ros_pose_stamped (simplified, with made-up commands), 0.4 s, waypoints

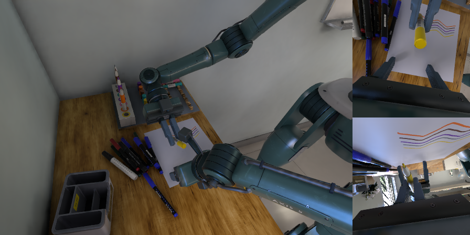R 433 -226 65, 2 92 -40, -100 1 -4, 13. L 429 -151 16, -1 -51 -86, -100 2 0, 80. Base. Camera 603 86 501, -34 -63 -70, -89 45 4
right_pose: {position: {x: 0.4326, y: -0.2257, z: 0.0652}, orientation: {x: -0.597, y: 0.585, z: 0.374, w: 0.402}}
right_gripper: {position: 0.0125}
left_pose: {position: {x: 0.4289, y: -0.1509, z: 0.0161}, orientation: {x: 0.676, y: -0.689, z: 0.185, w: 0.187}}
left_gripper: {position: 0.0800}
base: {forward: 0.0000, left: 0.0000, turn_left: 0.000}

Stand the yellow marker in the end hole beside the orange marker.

right_pose: {position: {x: 0.4390, y: -0.2653, z: 0.0810}, orientation: {x: -0.763, y: 0.510, z: 0.206, w: 0.338}}
right_gripper: {position: 0.0000}
left_pose: {position: {x: 0.4280, y: -0.1500, z: 0.0091}, orientation: {x: 0.676, y: -0.690, z: 0.183, w: 0.183}}
base: {forward: -0.0002, left: -0.0001, turn_left: 0.000}
